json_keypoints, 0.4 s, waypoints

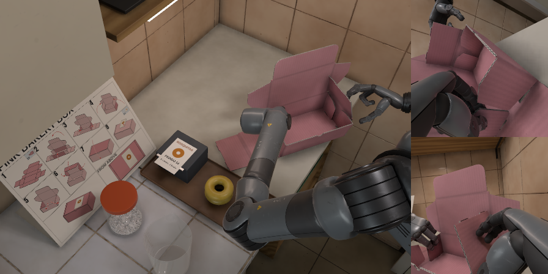R 451 -241 1013, 26 77 -59, 92 -1 39, 71, tips 16 3 123, 28 91 125, 6 90 124, -13 40 67. L 566 -1 948, 51 -14 -85, 16 98 -7, 0, tips 16 -42 121, 24 -55 124, 6 -54 123, -14 -43 56. Base. Camera -93 638 1995, 54 -32 -78, -50 -86 1
{"right": {"points": [419.9, -332.8, 1083.1, 409.0, -240.0, 995.2, 492.7, -241.3, 1030.4], "thumb": [16.5, 3.2, 123.4], "index": [27.6, 90.6, 124.6], "middle": [5.6, 90.3, 124.5], "ring": [-13.1, 40.2, 67.0]}, "left": {"points": [505.3, 16.2, 1049.9, 567.7, 9.0, 947.2, 564.6, -10.7, 948.6], "thumb": [15.9, -41.7, 121.4], "index": [24.2, -55.2, 123.8], "middle": [5.6, -54.4, 123.2], "ring": [-13.6, -43.2, 56.2]}, "base": [0.0, 0.0, 0.000]}

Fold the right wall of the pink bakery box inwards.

{"right": {"points": [433.2, -315.5, 1083.9, 421.2, -243.5, 975.9, 506.1, -222.4, 1028.8], "thumb": [16.4, -0.6, 123.4], "index": [28.8, 99.4, 124.4], "middle": [5.6, 95.1, 124.5], "ring": [-13.1, 40.2, 67.1]}, "left": {"points": [506.4, 17.9, 1039.4, 566.7, 11.6, 935.3, 563.6, -8.1, 936.6], "thumb": [20.7, -66.7, 109.4], "index": [23.2, -42.2, 117.8], "middle": [5.6, -42.4, 116.4], "ring": [-13.5, -43.2, 56.2]}, "base": [-0.1, 0.0, 0.000]}
